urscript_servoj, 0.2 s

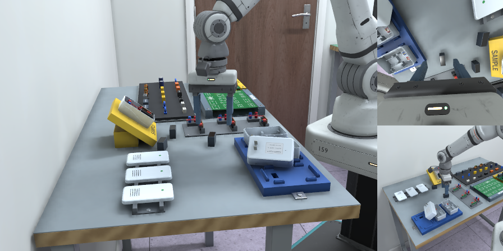R joints 21 18 111 0 52 -56, 499 -168 892, 0 1 -100, 57 -82 -1, 66. Torso joints 377. Camera 1133 454 1200, -62 -70 -34, -74 67 -3
servoj([0.3660, 0.3122, 1.9323, 0.0051, 0.9026, -0.9814])
rq_move(102)
set_torso([0.377])

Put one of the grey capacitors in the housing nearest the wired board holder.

servoj([0.3835, 0.3269, 1.9292, -0.0049, 0.8920, -1.0309])
